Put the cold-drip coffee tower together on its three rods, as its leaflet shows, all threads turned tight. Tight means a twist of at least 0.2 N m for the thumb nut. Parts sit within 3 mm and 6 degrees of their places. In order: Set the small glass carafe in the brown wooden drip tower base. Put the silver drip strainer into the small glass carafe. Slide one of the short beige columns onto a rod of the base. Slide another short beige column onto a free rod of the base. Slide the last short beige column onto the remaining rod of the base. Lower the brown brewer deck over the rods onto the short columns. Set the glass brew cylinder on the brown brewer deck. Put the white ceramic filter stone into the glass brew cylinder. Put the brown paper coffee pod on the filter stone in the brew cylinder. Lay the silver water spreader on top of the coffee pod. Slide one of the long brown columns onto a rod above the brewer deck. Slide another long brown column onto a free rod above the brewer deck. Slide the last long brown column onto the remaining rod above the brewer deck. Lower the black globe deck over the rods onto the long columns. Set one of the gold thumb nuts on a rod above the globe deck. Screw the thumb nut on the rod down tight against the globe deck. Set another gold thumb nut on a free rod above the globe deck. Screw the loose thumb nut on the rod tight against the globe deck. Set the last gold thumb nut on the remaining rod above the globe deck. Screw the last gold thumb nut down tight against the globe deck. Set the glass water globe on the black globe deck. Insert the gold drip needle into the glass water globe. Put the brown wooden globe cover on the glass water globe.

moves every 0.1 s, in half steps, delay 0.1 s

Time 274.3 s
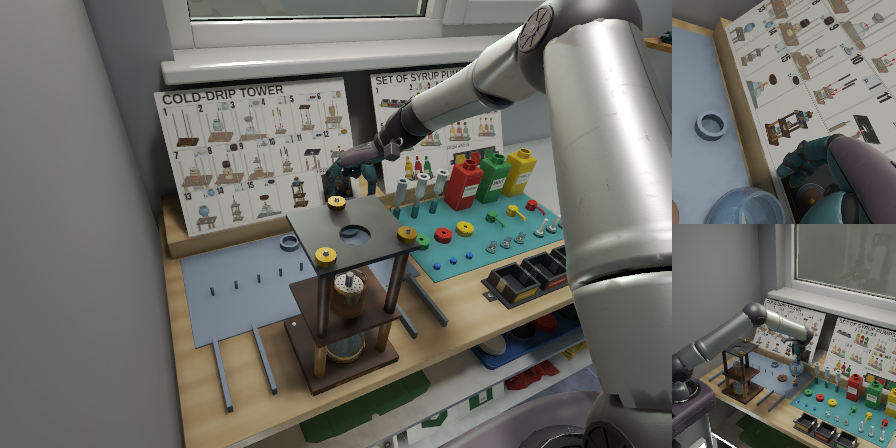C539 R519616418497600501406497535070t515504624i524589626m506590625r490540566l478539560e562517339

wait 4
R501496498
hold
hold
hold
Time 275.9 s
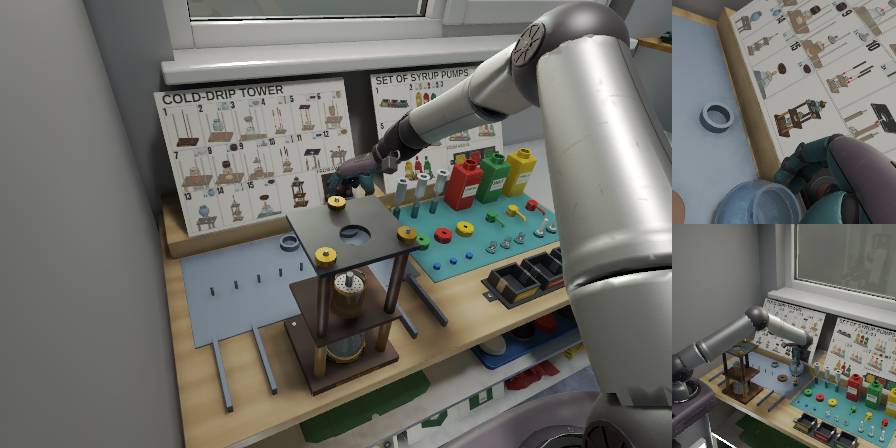C539 R519622418497600501406497535052t515513624i524581626m506579625r490540566l478539560e562521340

Rt500504500i500495500m500495500
Rt500499500i500494500m500501500
Rt500504499i499498499m500498499
Rt501513498i499495499m500494498r500500498l501500498
Rt502522496i499492498m500490497r500500497
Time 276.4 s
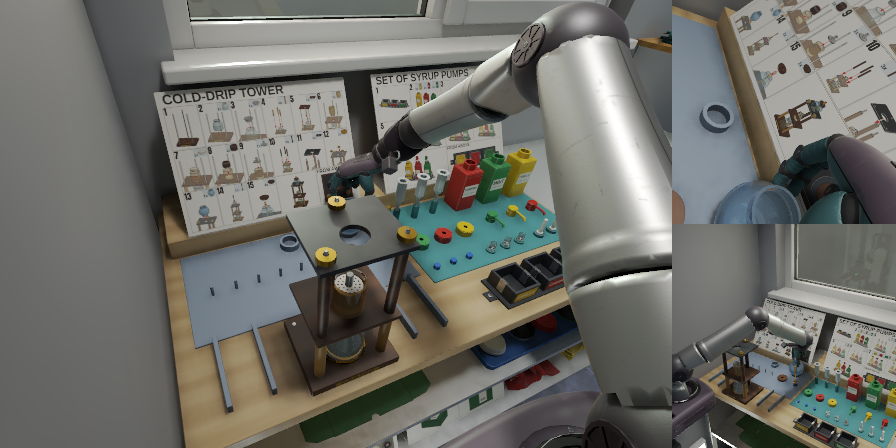C539 R519622418497600501406497535048t515514624i524576626m506577625r490540566l478539560e562521340

R501494498i499491499r500500497l501500497
R501476498t501521497i499489499m500490498r500500497e489486495
R499450497r500500497l501500498
R498416495i499489498m500489498r500500497l500500498
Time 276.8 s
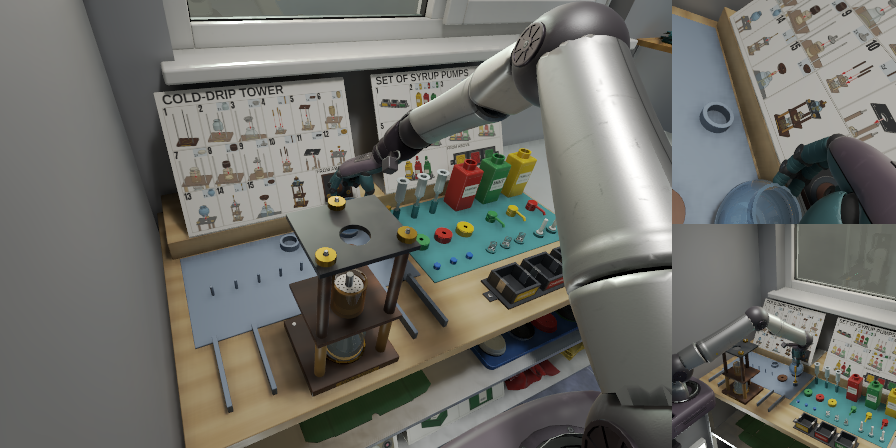C539 R519622418497600501406497535044t515517624i524577626m506576625r490540562l479539557e562520340

R498390490r500500497l500500498
R499376479
R496372467t502521496m500490497r500501497l500501498
R496374454498498499500
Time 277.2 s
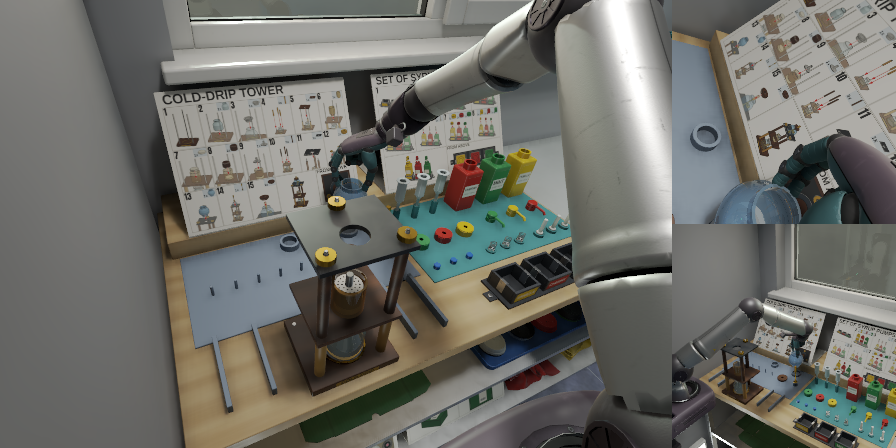C539 R519605417497600501406497535044t515516625i524576625m506575625r490540559l479539554e561509335

R493376441499494497500
R492384429498488495500r499501499l500501498
R490390420499484493500
R490398411498480490500
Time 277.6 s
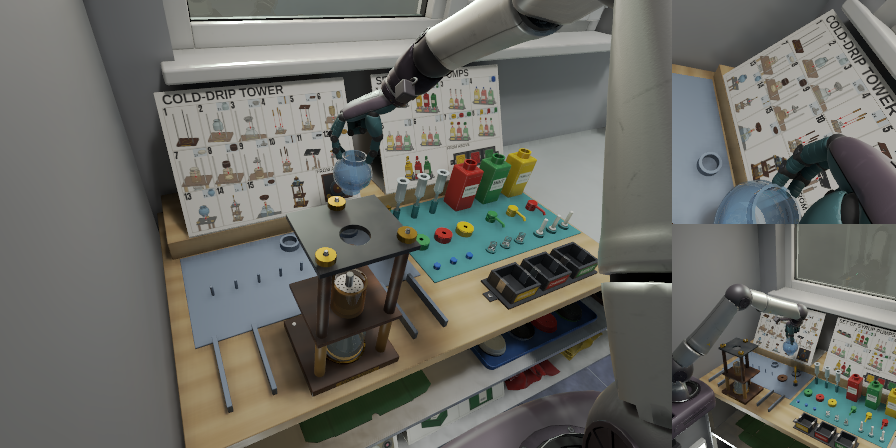C539 R518583407499600501405498532044t515516625i524576625m506575625r490541557l479541552e560494323

R489406404498480490500r500502499
R488414396498478490500
R488420392498480490500
R488424387496480489500
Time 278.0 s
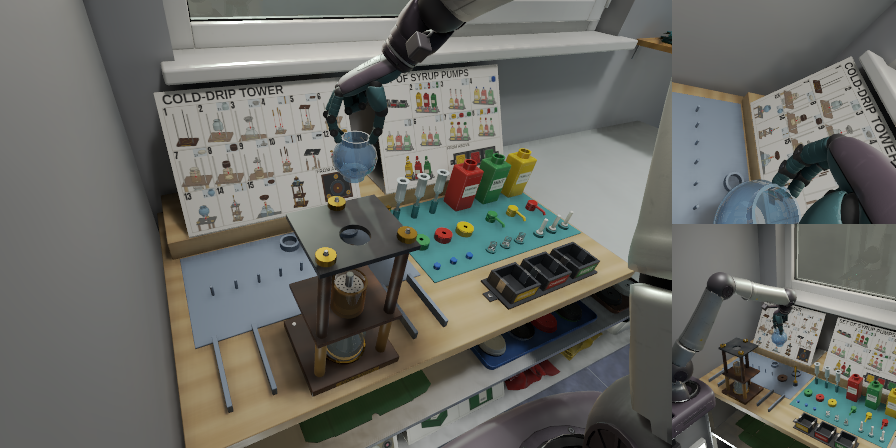C539 R516568393504600501402503522044t515516625i524576625m506575625r490543556l478541551e559481308

R487428385496480489500
R486434382496478489500
R487438380498478490500
R486444378498480490500
